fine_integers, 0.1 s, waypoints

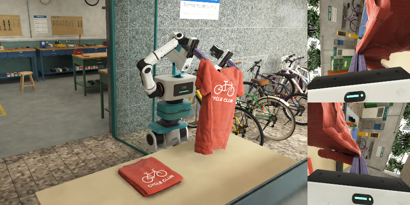R 519 -177 1504, 90 3 -43, 43 0 90, 3. L 501 170 1411, 90 -4 -43, -41 -33 -85, 3. Base. Camera 1660 -1396 1741, -77 56 -30, 58 81 2
51901,-17699,150439,15222,15509,9978,261,50073,16962,141052,-18111,13264,-11854,259,0,0,0

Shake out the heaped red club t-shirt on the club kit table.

50884,-18196,149413,15460,15633,9566,42,50346,18727,146807,-16269,14954,-10041,0,-5,7,-1
